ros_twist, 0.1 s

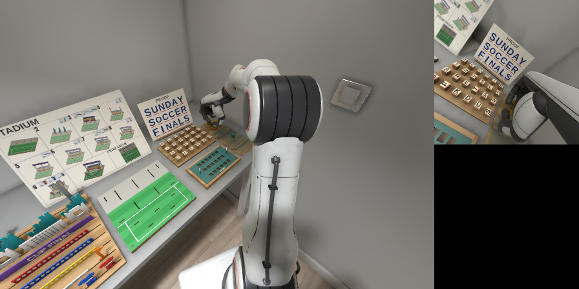R 680 -125 82, -1 0 -100, 92 40 -1, 4, tips 25 48 155, 26 85 156, 9 62 106, -14 57 94, -30 55 85. Camera 17 124 637, 66 -27 -70, -38 -92 0

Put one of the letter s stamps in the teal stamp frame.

twist: {linear: {x: 0.025, y: 0.109, z: 0.000}, angular: {x: -0.01, y: -0.03, z: 0.00}}
gripper: {position: 0.005}
thumb: {thumb_x: 0.000, thumb_y: 0.000, thumb_z: 0.000}
index: {index_x: 0.000, index_y: 0.000, index_z: 0.000}
middle: {middle_x: 0.000, middle_y: 0.000, middle_z: 0.000}
ring: {ring_x: 0.000, ring_y: 0.000, ring_z: 0.000}
little: {little_x: 0.000, little_y: 0.000, little_z: 0.000}
